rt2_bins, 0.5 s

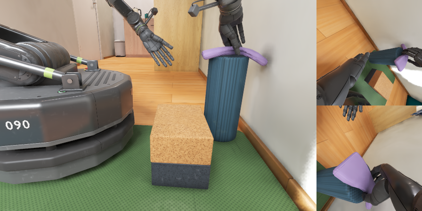R 613 -74 340, 43 -12 -89, 28 96 0, 45, tips 15 18 124, 21 78 125, 4 78 125, -12 73 122, -28 74 109. L 390 146 343, 3 -97 -25, -67 -21 72, 30, tips 56 -104 75, 27 -143 97, 5 -154 102, -18 -144 98, -39 -123 86. Camera 243 -662 372, 16 93 -34, 98 -17 0

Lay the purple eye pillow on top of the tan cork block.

0 121 128 177 128 128 128 140 128 127 128 128 128 128 128 128 128 128 128 128 128 128 128 128 128 128 128 128 128 177 128 128 128 128 128 128 128 128 128 128 128 128 128 128 128
